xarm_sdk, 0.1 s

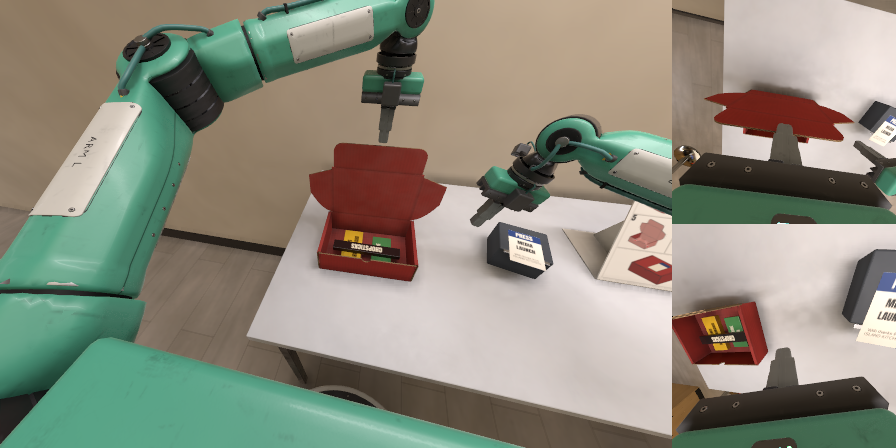R 566 -230 171, -1 27 -96, 4 -96 -27, 0. L 643 13 315, 0 0 -100, 3 -100 0, 0. Base. Camera 135 15 541, 68 15 -72, 21 -98 0
right.set_servo_cartesian([565.5, -230.0, 171.2, -164.5, 0.1, 2.4])
right.set_gripper_position(0)
left.set_servo_cartesian([643.3, 13.5, 314.6, -179.8, 0.2, 1.8])
left.set_gripper_position(0)
base.move(0.0, 0.0, 0.0)

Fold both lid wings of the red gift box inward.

right.set_servo_cartesian([565.5, -229.9, 171.2, -164.5, 0.1, 2.4])
right.set_gripper_position(1)
left.set_servo_cartesian([641.6, 13.3, 312.8, -179.8, 0.2, 1.8])
left.set_gripper_position(2)
